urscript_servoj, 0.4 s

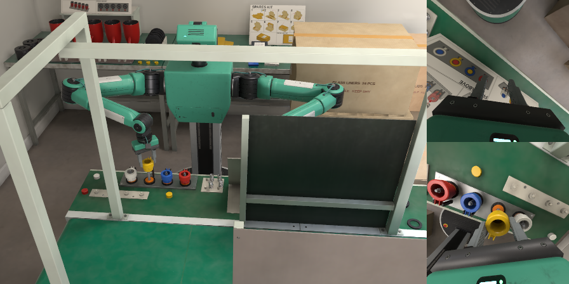R joints 109 48 -111 124 -84 78 39, 468 -196 126, 1 0 -100, 56 -83 1, 53. L joints 98 79 -102 128 -91 85 -101, 425 370 100, 0 -1 -100, -49 87 -1, 48. Torso joints 489. Base. Camera 1988 273 1293, -82 -9 -56, -10 100 -2
servoj([1.8991, 0.8430, -1.9358, 2.1661, -1.4635, 1.3534, 0.6819]) # right
rq_move(133) # right
servoj([1.7111, 1.3739, -1.7811, 2.2401, -1.5916, 1.4884, -1.7688]) # left
rq_move(145) # left
set_torso([0.489])
set_base([0.000, 0.000, 0.0000])

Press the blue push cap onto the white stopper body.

servoj([1.8993, 0.8422, -1.9355, 2.1647, -1.4631, 1.3544, 0.6811]) # right
rq_move(155) # right
servoj([1.6799, 1.5963, -1.7304, 2.1020, -1.5993, 1.5230, -1.9041]) # left
set_base([0.000, 0.000, 0.0004])
